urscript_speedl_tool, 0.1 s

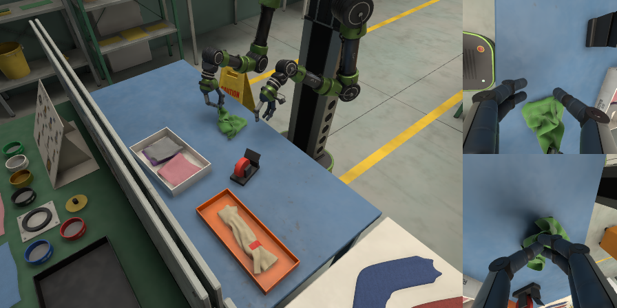R -93 856 1156, 31 94 -14, 84 -21 50, 0, tips 0 -3 142, 12 6 145, -12 6 145. L 112 837 1034, -23 95 -20, -72 -30 -62, 40, tips 0 29 145, 12 -28 147, -12 -28 146. Base. Camera 944, -2 72 69, 100 3 0

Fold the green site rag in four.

speedl(in_tool([-0.005, 0.010, -0.030, 0.05, 0.02, -0.01]), a=5) # right
rq_move(255) # right
set_thumb([0.000, 0.000, 0.000]) # right
set_index([0.000, 0.000, 0.000]) # right
set_middle([0.000, 0.000, 0.000]) # right
speedl(in_tool([0.000, 0.000, 0.000, 0.00, 0.00, 0.00]), a=5) # left
rq_move(173) # left
set_thumb([0.000, 0.000, 0.000]) # left
set_index([0.000, 0.000, 0.000]) # left
set_middle([0.000, 0.000, 0.000]) # left
set_base([0.000, 0.000, 0.00])
